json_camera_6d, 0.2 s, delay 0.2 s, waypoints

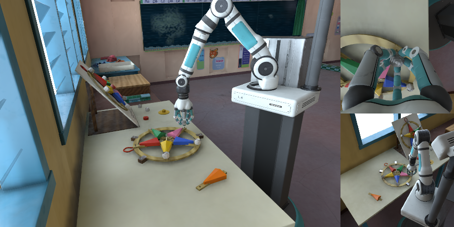R 82 50 1325, 5 93 37, 58 28 -77, 26, tips 0 -20 146, 18 -6 147, 12 17 146, -13 18 146, -20 -6 147. Base. Camera 610, -5 -93 -37
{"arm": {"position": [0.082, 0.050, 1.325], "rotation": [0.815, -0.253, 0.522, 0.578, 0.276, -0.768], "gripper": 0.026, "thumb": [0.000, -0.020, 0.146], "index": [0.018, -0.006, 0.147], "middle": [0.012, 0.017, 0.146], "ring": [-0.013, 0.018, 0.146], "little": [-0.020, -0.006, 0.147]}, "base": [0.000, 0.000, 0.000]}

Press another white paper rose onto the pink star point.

{"arm": {"position": [0.082, 0.058, 1.328], "rotation": [0.815, -0.251, 0.523, 0.578, 0.276, -0.768], "gripper": 0.012, "thumb": [0.000, -0.009, 0.140], "index": [0.000, 0.000, 0.137], "middle": [0.002, 0.003, 0.137], "ring": [-0.003, 0.003, 0.137], "little": [-0.002, 0.000, 0.137]}, "base": [0.000, 0.000, 0.000]}
